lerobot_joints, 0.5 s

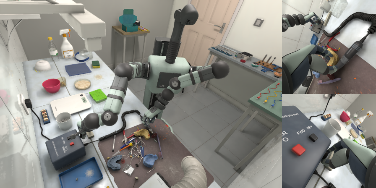R joints 123 16 -7 69 65 -53 79, 463 -498 48, 10 -10 -99, -83 -55 -3, 10, tips 11 22 104, 13 53 105, 6 37 53, -8 35 48. L joints 128 -2 69 113 38 8 -40, 380 -138 59, 14 7 -99, -41 91 0, 30, tips 13 -18 105, 20 -61 105, 5 -60 105, -8 -34 56. Torso joints 577. Base. Camera 942 -295 728, -77 12 -62, 6 99 11
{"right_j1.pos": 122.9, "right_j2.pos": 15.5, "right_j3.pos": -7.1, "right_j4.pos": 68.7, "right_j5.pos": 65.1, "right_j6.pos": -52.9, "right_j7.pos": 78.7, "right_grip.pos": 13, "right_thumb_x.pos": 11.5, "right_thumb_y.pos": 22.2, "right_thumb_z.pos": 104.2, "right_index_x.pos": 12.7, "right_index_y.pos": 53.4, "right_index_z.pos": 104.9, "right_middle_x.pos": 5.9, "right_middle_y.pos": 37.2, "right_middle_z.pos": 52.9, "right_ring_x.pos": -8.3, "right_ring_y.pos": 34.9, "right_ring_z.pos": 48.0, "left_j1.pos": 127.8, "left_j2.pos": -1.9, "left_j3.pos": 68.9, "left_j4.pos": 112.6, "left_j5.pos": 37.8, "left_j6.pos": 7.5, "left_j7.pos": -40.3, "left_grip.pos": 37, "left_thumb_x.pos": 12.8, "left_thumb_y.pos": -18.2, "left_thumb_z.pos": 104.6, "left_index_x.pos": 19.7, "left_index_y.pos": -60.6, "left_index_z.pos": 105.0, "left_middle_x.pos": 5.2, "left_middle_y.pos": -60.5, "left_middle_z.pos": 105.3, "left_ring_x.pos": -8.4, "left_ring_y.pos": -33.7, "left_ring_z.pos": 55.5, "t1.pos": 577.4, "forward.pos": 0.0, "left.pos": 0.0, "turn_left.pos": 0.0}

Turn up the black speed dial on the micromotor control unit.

{"right_j1.pos": 142.0, "right_j2.pos": 35.6, "right_j3.pos": 1.4, "right_j4.pos": 84.6, "right_j5.pos": 57.2, "right_j6.pos": -36.7, "right_j7.pos": 86.0, "right_grip.pos": 0, "right_thumb_x.pos": 14.4, "right_thumb_y.pos": 36.6, "right_thumb_z.pos": 100.3, "right_index_x.pos": 14.5, "right_index_y.pos": 41.6, "right_index_z.pos": 100.7, "right_middle_x.pos": 5.9, "right_middle_y.pos": 37.3, "right_middle_z.pos": 52.9, "right_ring_x.pos": -8.3, "right_ring_y.pos": 35.7, "right_ring_z.pos": 47.2, "left_j1.pos": 127.7, "left_j2.pos": -1.9, "left_j3.pos": 68.9, "left_j4.pos": 112.6, "left_j5.pos": 37.7, "left_j6.pos": 7.5, "left_j7.pos": -40.4, "left_grip.pos": 37, "left_thumb_x.pos": 12.8, "left_thumb_y.pos": -18.2, "left_thumb_z.pos": 104.6, "left_index_x.pos": 19.7, "left_index_y.pos": -59.8, "left_index_z.pos": 105.0, "left_middle_x.pos": 5.2, "left_middle_y.pos": -60.4, "left_middle_z.pos": 105.3, "left_ring_x.pos": -8.1, "left_ring_y.pos": -33.4, "left_ring_z.pos": 56.1, "t1.pos": 577.4, "forward.pos": 0.1, "left.pos": -0.1, "turn_left.pos": 0.0}
